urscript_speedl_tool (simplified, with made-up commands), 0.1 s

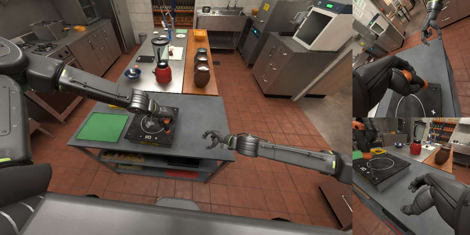R 152 550 274, -52 85 -5, -11 -1 99, 44, tips 13 11 105, 20 68 105, 6 68 105, -8 34 55, -18 33 50. L -46 464 325, -2 100 -3, -87 -3 -49, 25, tips 13 -19 104, 21 -56 105, 4 -58 106, -9 -36 47, -18 -35 43. Base. Head 6 51. Camera 722, 0 78 62, 100 0 0

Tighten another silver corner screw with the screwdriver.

right: speedl(in_tool([0.010, 0.000, 0.004, 0.00, 0.00, 0.00]), a=5)
right: rq_move(115)
right: set_thumb([0.000, 0.000, 0.000])
right: set_index([0.000, 0.000, 0.000])
right: set_middle([0.000, 0.000, 0.000])
right: set_ring([0.000, 0.000, 0.000])
right: set_little([0.000, 0.000, 0.000])
left: speedl(in_tool([-0.006, 0.006, 0.001, 0.04, 0.06, -2.06]), a=5)
left: rq_move(223)
left: set_thumb([0.000, 0.000, 0.000])
left: set_index([0.000, 0.000, 0.000])
left: set_middle([0.000, 0.000, 0.000])
left: set_ring([0.000, 0.000, 0.000])
left: set_little([0.000, 0.000, 0.000])
set_base([0.000, 0.000, 0.00])
set_head([0.00, 0.00])
